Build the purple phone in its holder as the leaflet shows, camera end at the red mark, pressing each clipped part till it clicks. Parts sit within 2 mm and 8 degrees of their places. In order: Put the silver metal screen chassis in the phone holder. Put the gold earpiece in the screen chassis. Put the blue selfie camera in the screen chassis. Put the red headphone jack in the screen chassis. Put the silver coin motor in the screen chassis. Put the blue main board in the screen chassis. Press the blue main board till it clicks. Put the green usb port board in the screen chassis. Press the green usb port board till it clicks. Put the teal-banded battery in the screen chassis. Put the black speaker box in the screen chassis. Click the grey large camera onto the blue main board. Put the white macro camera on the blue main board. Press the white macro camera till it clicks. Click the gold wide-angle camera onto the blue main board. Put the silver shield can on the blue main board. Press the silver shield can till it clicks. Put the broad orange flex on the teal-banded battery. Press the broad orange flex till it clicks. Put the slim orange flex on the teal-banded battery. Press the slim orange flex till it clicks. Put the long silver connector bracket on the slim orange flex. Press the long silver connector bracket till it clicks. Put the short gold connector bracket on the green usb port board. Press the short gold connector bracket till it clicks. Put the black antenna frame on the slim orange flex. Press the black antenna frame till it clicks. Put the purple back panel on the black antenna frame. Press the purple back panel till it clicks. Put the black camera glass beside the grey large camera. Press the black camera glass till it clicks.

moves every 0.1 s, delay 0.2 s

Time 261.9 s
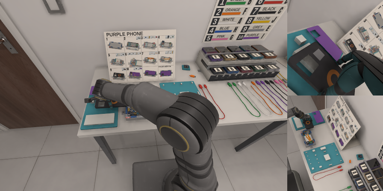C548 R465624353500600501491499600051t513496605i513581606m505537553e523548276 E495548

R568501487
R561504488
R549505490
R538506493
R525506496
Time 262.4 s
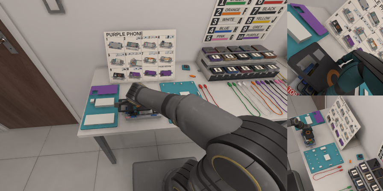C548 R493624347500600501491499600051t513496605i513581606m505537553e539546261 E495548

R513506498
hold
R501502501
hold
hold
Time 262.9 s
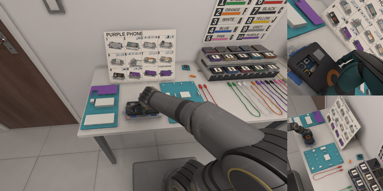C548 R499627345500600501491499600051t513496605i513581606m505537553e541546259 E495548

hold
R501501500500501499500
R501502500500502498500
R501504501
R500505501
hold
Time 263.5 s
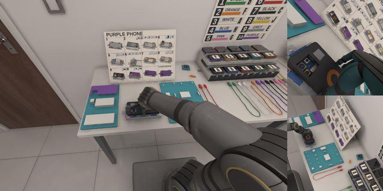C548 R499627345502600501493499600051t513496605i513581606m505537553e540546259 E495548

R500503500t499506501i501493501m500501499
hold
hold
hold
Rt500505501i500495501
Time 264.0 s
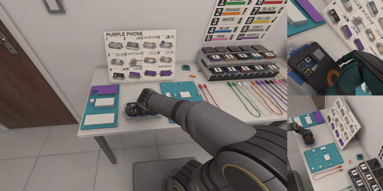C548 R499629345502600501493500600051t512496605i513581606m505538553e540546260 E495548

Rt500502500i500498500
Rt500499500i500501500
Rt500499500i500501500
Rt500498500i500502500
Rt500498500i500502500
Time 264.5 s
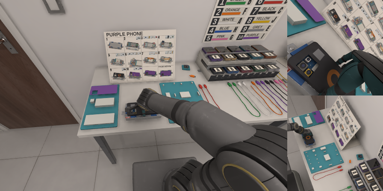C548 R499629345502600501493500600054t512494604i513582606m505538552e540546260 E495548

hold
Rt501499500i500502500m500499504
Rm500499505
R501498501i500502499m500500505
R501496501i499502499m500500505
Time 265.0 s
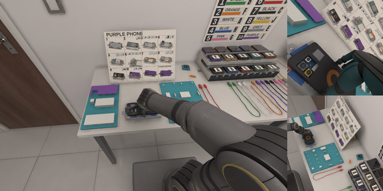C548 R499629345502600501493500600057t513492604i513585605m505537556e540546260 E495548

R501493501m500499504
R500491500i500501500m500499504
R500490500
R500492500
R501495501
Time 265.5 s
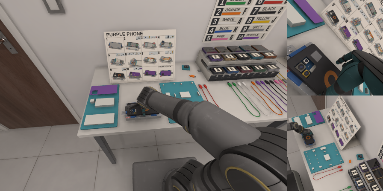C548 R499626345502600501493500600057t513492604i513587604m505536562e541546259 E495548

hold
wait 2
Rt500507501i500495501
R500500500t500513501i500489501
Rt500512500i500488500
R499501500
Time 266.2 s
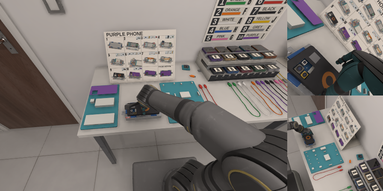C548 R499624345502600501493500600048t513498605i513581606m505537562e541546258 E495548

R499501500499500501500t500508500i500492500m500500499
R499501500t500501500i500498500m500500501
Rt500510500i500490500m500500499
R500500500500500501500t500499500i500501500m500500501
hold
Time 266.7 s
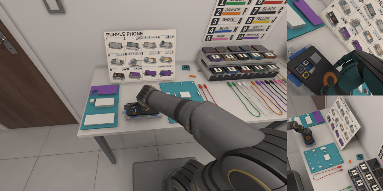C548 R499625345501600500493500600032t513509605i513569605m505536562e541546258 E495548

R500501501
R501503501
R501504501
R501506500
R500508500
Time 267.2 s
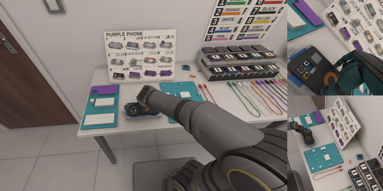C548 R499626345500600500493500600034t513507605i513571606m505537563e541546259 E495548

R500509500
R500511500
hold
R501511500
Rt501500500
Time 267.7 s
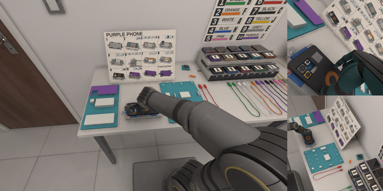C548 R498627346500600500493500600034t512507605i512572605m505537563e540546260 E495548

hold
hold
R501504500t501499500i500502500
R501499500t501495500i500506500
R501494500t501494500i500506500
R499490501t501495500i500505500
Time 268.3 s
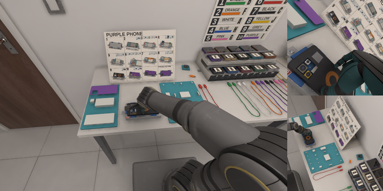C548 R499627346500600500493500600035t512507604i513572605m505537563e540546259 E495548

R491489506t500491500i500508500
R482491513t500490500i500510500
R468493522500499500500t500489499i501510499
R457494529i500506499
R448496535
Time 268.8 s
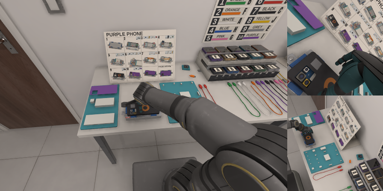C548 R491622350501600500492500600057t513492604i513587604m505537563e537546263 E495548

R443497538
R441500539
R440503539
R440506540501499501500e454528541
R441508539
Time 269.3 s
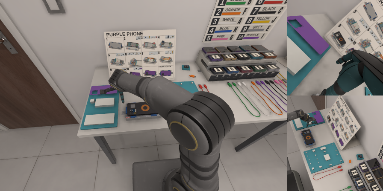C548 R468622365501600499492501600059t513491604i513588604m505537563e520551282 E495548

R446509536
R453510531
R464510525
R473508518
R485504511
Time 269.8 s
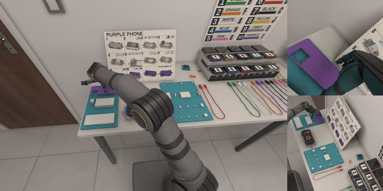C548 R443627381501600499491501600059t513491604i513588604m505537563e503568298 E495548

R494501505
hold
R500500500500499500500
hold
hold
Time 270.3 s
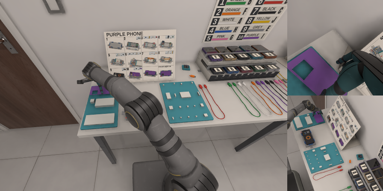C548 R440628383501600500491500600059t513491604i513588604m505537563e500573301 E495548

R502501500
R503505500
R503509500
R503511500
R502510500500501501500
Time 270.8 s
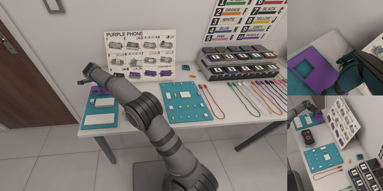C548 R441630383501600500490500600059t513491604i513588604m505537563e500573301 E495548

R501508500
hold
R501502500
hold
hold
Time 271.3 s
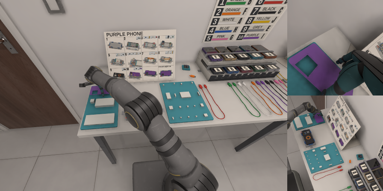C548 R441633383500600500491500600059t513491604i513588604m505537563e500573301 E495548

hold
Rt500508501i500495501
hold
Ri500495501
Rt499505500i500498500
Rt500503501i500501500m500500499
Rt500507501i500498500m500500497
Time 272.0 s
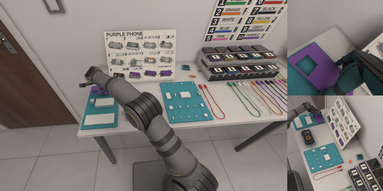C548 R441633383500600500491500600049t513497604i513580606m505537563e500573301 E495548

hold
Ri500496501m500500497
Rt500506500i500494501m500500497
hold
Rm500500497
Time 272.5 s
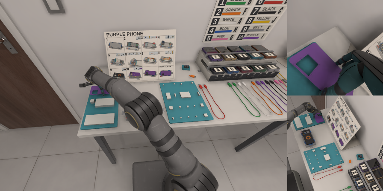C548 R441633383500600500491500600047t513500605i513582606m505537559e500573301 E495548

hold
R501497500
R501494500m500501498
R505491497
R514490491t500507501i500495501
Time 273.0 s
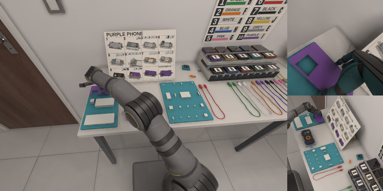C548 R441632383500600500491500600043t513502605i513578607m505537555e500572301 E495548

R527489483i500497500
R539487476t500503500
R548487471500500499500t500500499i500504498m500499508
R537490477i500503498
Rt500502500i500501499
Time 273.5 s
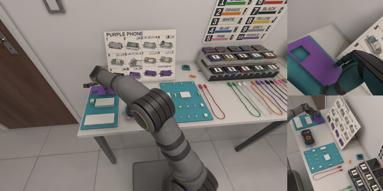C548 R456627374500600500491500600036t513507605i513576606m505537558e509560292 E495548

R505499497t500504500i500496500
Ri500495500
R501500501500500500500t500504500i500495500
Rt500503500i500496500
Rt500503500i500495500
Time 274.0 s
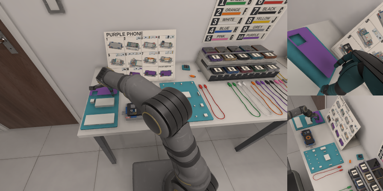C548 R458626372500600500491500600031t513511605i513572605m505537562e512556289 E495548

Rt500503500i500495500
Rt500503500i500495500
Rt500504500i500495500
Rt500504500i500495500
Rt500504500i500495500
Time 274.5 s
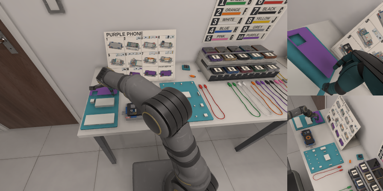C548 R458626372500600500491500600022t513516605i513564605m505537562e512556289 E495548

Rt500504500i500495500
Rt500504500i500495500
Rt500505500i500495500
Rt500505500i500495500
Rt499500500i500499500
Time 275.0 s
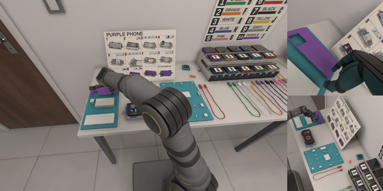C548 R458626372500600500491500600014t513521605i513557606m505537562e512556289 E495548

R497499502t500492500i500508500
R491497506t500486500i500515500
R482497511t500482500i500518500
R474498515t500481500i500518500
R470501517t500481499i500518499
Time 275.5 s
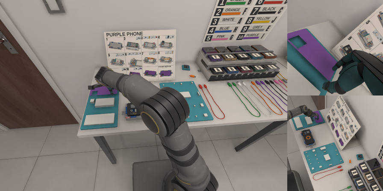C548 R455626374501600500491500600029t513511605i513569606m505537562e510558291 E495548

R470503517t500485498i500514498
R475504514
R481505511500500501500
R489503507t500499500
R495502504
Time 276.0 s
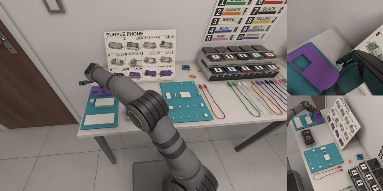C548 R443627380501600500491500600058t513491603i513586605m505537562e501569298 E495548

hold
hold
R501499500
hold
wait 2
R501499500
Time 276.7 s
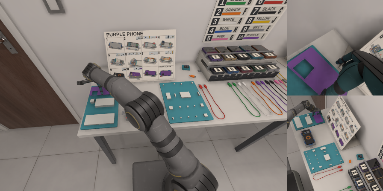C548 R441627381500600500491500600058t513491604i513586605m505537562e500571299 E495548

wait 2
R502502500
R502506500
R502510501
R501512501
R501511501
R501509500
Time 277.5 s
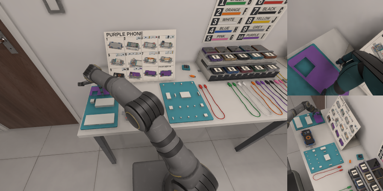C548 R441631381500600500491500600058t513491604i513586605m505537562e500571300 E495548

hold
R501502500
hold
Rt500503501i500497501
Rt500505501i500495501
Ri500495501
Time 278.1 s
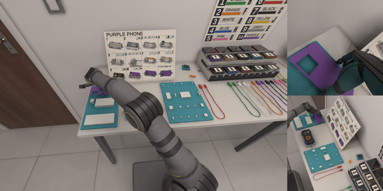C548 R441633381500600500491500600056t513492604i513585605m505537562e500571300 E495548

Rt500505500i500497500
Rt500504500i500497500
Rt500504500
Rt500502500
Rt500506501i500494501m500500498
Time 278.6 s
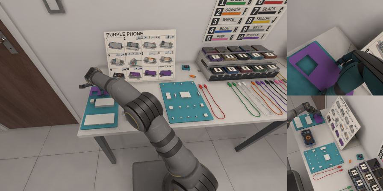C548 R441633381500600500491500600049t513497604i513580606m505537562e500571300 E495548

Rm500500497
Rt500508501i500493501
Rm500500497
hold
Rt500507501m500500497
hold
R501498501
R501494501m500500498
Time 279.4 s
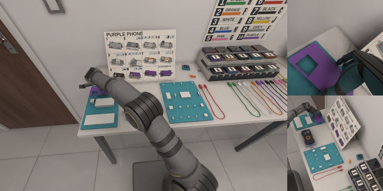C548 R441633381500600500491500600047t513498605i513580606m505537557e500571300 E495548

R502489499
R510486494
R520487488
R534487481
R544487474
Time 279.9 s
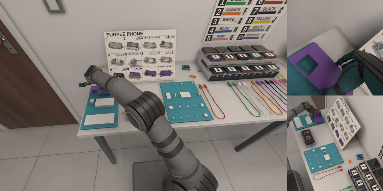C548 R446629379500600500491500600047t513498605i513580606m505537555e502567297 E495548

R553487468500500499500
R558488465
R561491463
R562493462
R562497462500501499500
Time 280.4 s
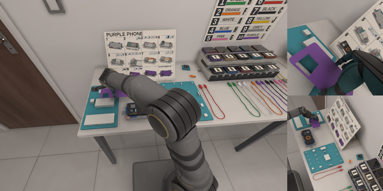C548 R470624364500600501491499600047t513498605i513580606m505537555e519551282 E495548

R561499463
R556502467
R549503471
R538504478
R528504483
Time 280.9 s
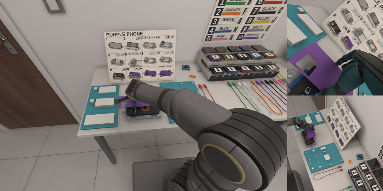C548 R494624349500600502492498600047t513498605i513580606m505537555e537546264 E495548

R516505491
R507505496
R502504500
hold
hold
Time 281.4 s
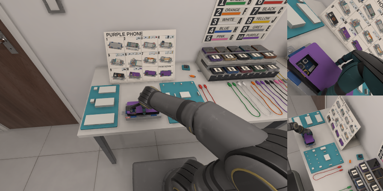C548 R500626345501600501492499600047t513498605i513580606m505537555e542546259 E495548

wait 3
R500500501
hold
hold
R500501501501500499500
R500501502501500498500
R500502502501500498500
R500502501
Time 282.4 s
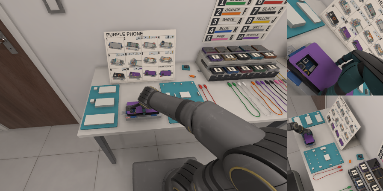C548 R500626346502600502492498600047t513498605i513580606m505537555e541546259 E495548

R500502500
hold
hold
R501501501
hold
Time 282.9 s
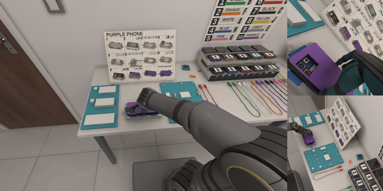C548 R500627346503600502492498600048t513498605i513580606m505537555e541546259 E495548

hold
Rt500506501m500501499
Rt500503500i500497500
Rt501500500i500501500m500499500
Rt500499500i500502500m500499501
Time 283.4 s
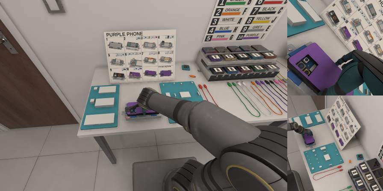C548 R500627346503600502492498600049t513497605i513579606m505538554e541546260 E495548

Rt500499500i500502500
Rt500498500i500502500
Rt500498500i500503500
Rt500498500i500502500
Rm500500501
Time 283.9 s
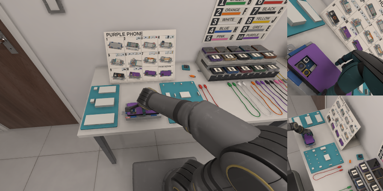C548 R500627346503600502492498600053t513494604i513584606m505537555e541546260 E495548

Rt500499500i500501500m500500504
Rm500500505
R500499500m500500505
R500497500i500501500
R500494501m500500502
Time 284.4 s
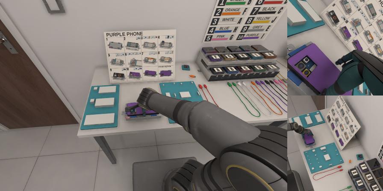C548 R500627346503600502492498600055t513493604i513585605m505536560e541546260 E495548

R501491501i500501500
R501490501m500500501
R501491500
R500494500i500501500
hold
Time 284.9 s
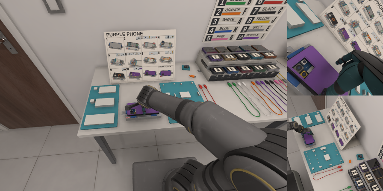C548 R500624346503600502492498600055t513493604i513585605m505536562e542546258 E495548

hold
hold
Rt500505500i500495500
Rt500510500i500490500
R500501501499500501500t500512500i500488500
R499502501t500511500i500489500
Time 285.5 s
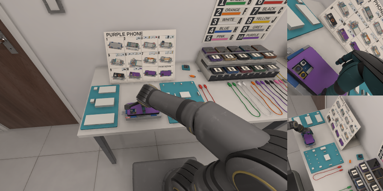C548 R500623346503600502492498600048t513498605i513580605m505536562e542546258 E495548

R499503500499500502500t500505500
R499503500499500502500t501518498i501481498m500500498
Rt500502500i500497500m500500501
R500502500499500501500i500503500m500500501
R500502500
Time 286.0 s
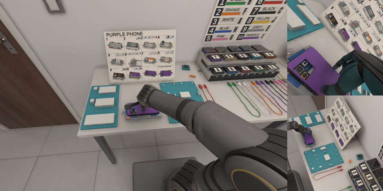C548 R499624346501600501492499600024t513514604i513563605m505536562e542546259 E495548

R500502500
R500503500
R501504501
R501507501
R501509501
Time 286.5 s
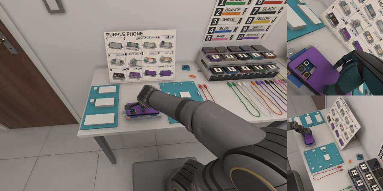C548 R499626345500600500492500600031t513509605i513569605m505536563e542546259 E495548

R500510500
R500513500499500500500
hold
R501512500
Rt501501500i501501501
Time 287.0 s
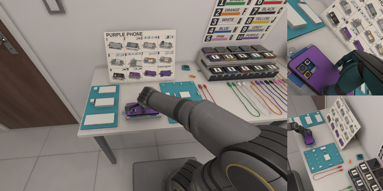C548 R499624347499600500491500600032t512508604i512569605m505536563e541543261 E495548

hold
Ri501502501
R501511500t502499501i501504501
R501507500t502497501i501507501
R501500500t502496501
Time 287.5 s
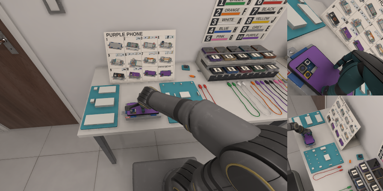C548 R499624347499600501491499600032t512509604i512569605m505536563e541543262 E495548

R501492501t502495500i501508500
R500483501t501495500i501509499
R500479501t499499499i500502499
R501482500i500498500
R501490500t499501500i499497500
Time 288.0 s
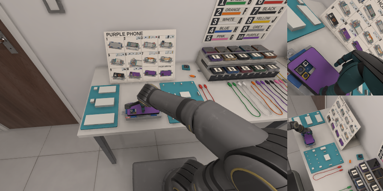C548 R499622345500600500492500600040t514504605i513577605m505536563e543546258 E495548

hold
R500499501
Ri500499500
hold
B500499500
B504492500
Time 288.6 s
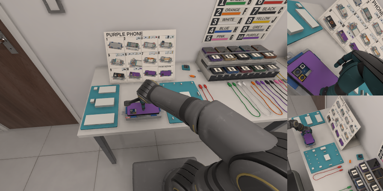C548 R499619345500600500492500600038t513505605i513574605m505536563e543546257 E495548

B511480500
B518467500
B523457500
B525451500
B526449500
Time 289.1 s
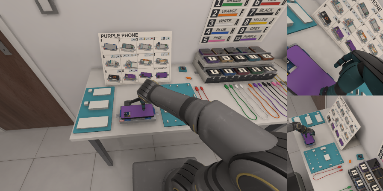C548 R507620352500600500491500600037t513505605i513574605m505536563e552547264 E495548

B524453500
B520462500
B514474500
B506488500
hold
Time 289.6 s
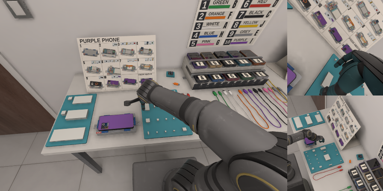C549 R501622345500600500491500600037t513505605i513574605m505536563e545549257 E495548

hold
hold
hold
hold
Rt500497500i500504500
